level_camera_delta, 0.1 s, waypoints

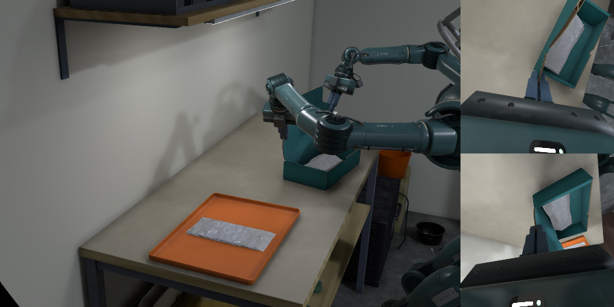R 371 567 1925, -36 88 -31, 64 -1 -76, 2. L 179 570 1646, 16 88 44, 94 -1 -33, 2. Base. Camera 738, 0 36 93, 100 -1 0

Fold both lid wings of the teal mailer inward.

R506500492500527500498 L509500497500474500498 B500500500
